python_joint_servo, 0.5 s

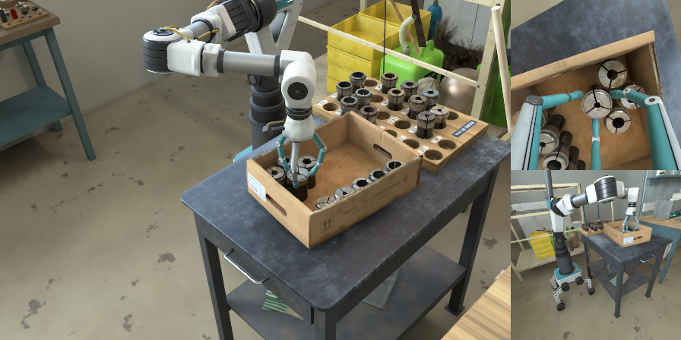R joints 133 68 -123 110 103 -86 -84, 552 -409 861, -5 1 -100, -53 85 3, 58, tips 0 -36 199, 31 18 199, -30 17 199. Torso joints 222. Base. Camera 1325 -1201 1771, -60 50 -62, 68 73 -8
arm.servo_j([2.316, 1.179, -2.147, 1.913, 1.790, -1.502, -1.468])
arm.gripper.move(0.058)
arm.move_thumb(0.000, -0.036, 0.199)
arm.move_index(0.031, 0.018, 0.199)
arm.move_middle(-0.030, 0.017, 0.199)
torso.move(0.222)
base.move(0.000, 0.000, 0.000)

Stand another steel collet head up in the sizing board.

arm.servo_j([2.312, 1.180, -2.148, 1.914, 1.787, -1.499, -1.468])
arm.gripper.move(0.041)
arm.move_thumb(0.000, -0.027, 0.198)
arm.move_index(0.019, 0.011, 0.197)
arm.move_middle(-0.018, 0.011, 0.197)
